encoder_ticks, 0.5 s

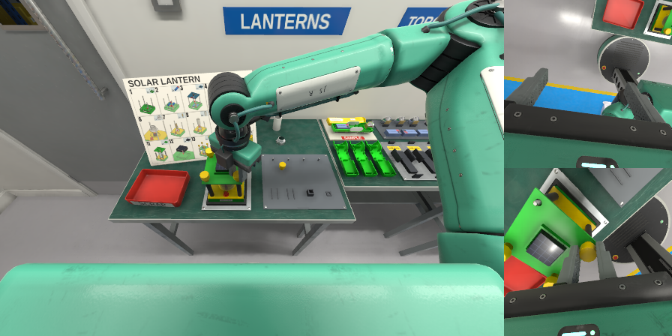R joints 109 14 -96 118 -74 80 -42, 390 40 152, 0 0 -100, -59 -81 -1, 23. L joints 20 144 7 89 146 -115 5, 307 467 565, 0 0 -100, 0 -100 0, 110. Torso joints 530. Base. Head 0 52. Camera 129 2 514, 62 0 -79, 0 -100 0
3293,2203,955,3388,1204,2959,1567,23,2279,3686,2125,3055,3708,736,2106,110,530,0,0,2048,2049,2638

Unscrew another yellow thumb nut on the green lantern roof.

3226,2207,1015,3386,1169,3025,790,0,2279,3686,2125,3056,3708,736,2107,110,530,0,0,2048,2049,2638
